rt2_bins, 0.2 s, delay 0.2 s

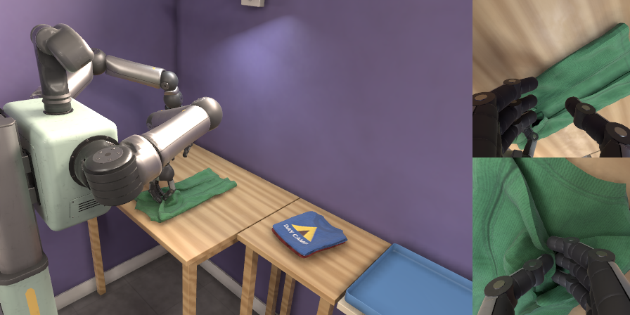R 427 116 28, 1 0 -100, -57 83 -1, 0, tips 0 -6 143, 23 4 145, 0 11 148, -23 6 146. L 566 205 139, 0 -13 -99, 82 -57 8, 33, tips 0 26 145, 23 -24 147, 0 -24 147, -23 -24 146. Base. Camera -242 -913 788, 65 63 -43, 71 -70 6

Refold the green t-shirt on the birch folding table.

0 127 130 128 128 128 128 234 128 127 128 128 130 128 128 129 128 128 130 128 128 128 128 128 128 128 190 128 128 128 128 128 128 128 128 128 128 128 128 128 128 128
